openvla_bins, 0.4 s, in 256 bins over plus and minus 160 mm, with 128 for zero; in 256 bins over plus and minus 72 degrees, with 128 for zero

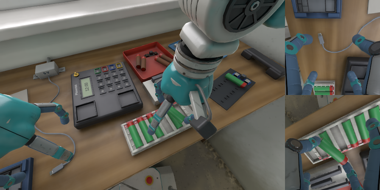R 73 32 285, -1 59 80, -69 -59 43, 59, tips 0 -36 123, 75 0 122, 0 37 123, -76 0 121. L -182 92 228, -1 60 80, -94 -29 20, 91, tips 0 52 123, 52 0 123, 0 -52 123, -52 0 123. Base. Head -7 53. Camera 312, 0 -60 -80

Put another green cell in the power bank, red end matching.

117 141 135 127 145 150 90 128 128 128 128 128 128 128 128 128 128 128 128 128 128 128 128 128 128 184 128 128 128 128 128 128 128 128 128 128 128 128 128 128 128 128 128
